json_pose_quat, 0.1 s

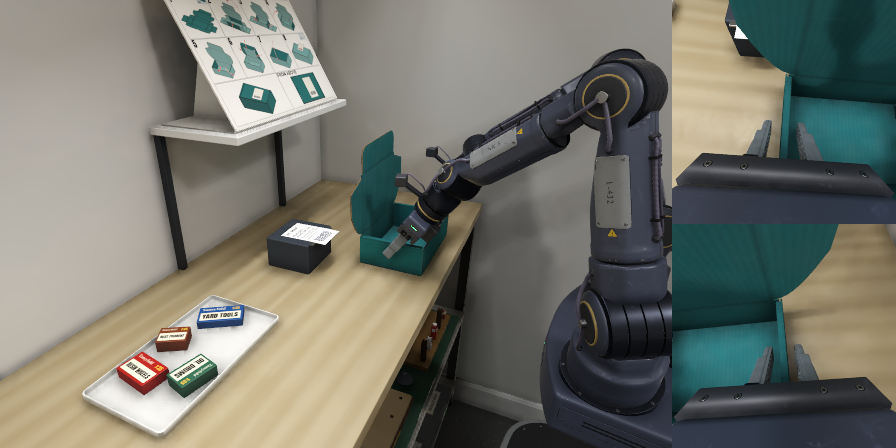R 552 -114 55, 58 8 -81, 13 -99 0, 30. L 517 110 56, 58 8 -81, 14 -99 0, 35. Base. Camera 108 912 528, 52 -74 -42, -82 -57 -1
{"right": {"position": [0.552, -0.114, 0.055], "rotation": [0.021, -0.949, -0.062, -0.308], "gripper": 0.030}, "left": {"position": [0.517, 0.110, 0.056], "rotation": [0.022, -0.949, -0.068, -0.306], "gripper": 0.035}, "base": [0.000, 0.000, 0.000]}

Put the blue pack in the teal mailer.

{"right": {"position": [0.522, -0.127, 0.089], "rotation": [0.017, -0.954, -0.063, -0.293], "gripper": 0.034}, "left": {"position": [0.493, 0.120, 0.091], "rotation": [0.025, -0.957, -0.038, -0.287], "gripper": 0.054}}
